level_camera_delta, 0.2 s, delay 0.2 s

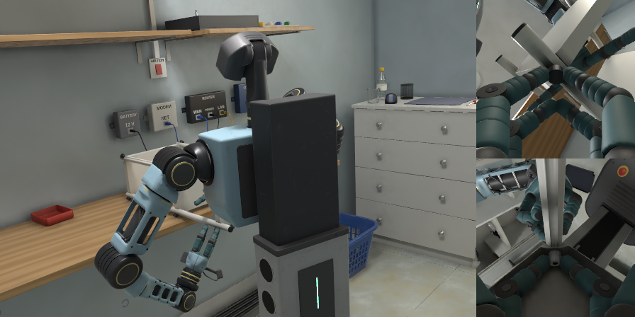R -101 510 1347, -19 68 -71, 54 68 51, 112, tips 19 -92 115, 19 92 115, -19 11 132, -19 -13 132. L -127 537 1312, 44 -74 51, -8 53 84, 11, tips 19 14 130, 19 -13 131, -19 -5 127, -19 6 128. Base. Camera 1346, -2 23 97, 100 8 0

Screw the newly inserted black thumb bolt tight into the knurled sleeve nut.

R500500500500500500500t500500500i500499501m500488496r500512495 L510496484565410563489t500487494i501522489m500513493r500487493 B500500500
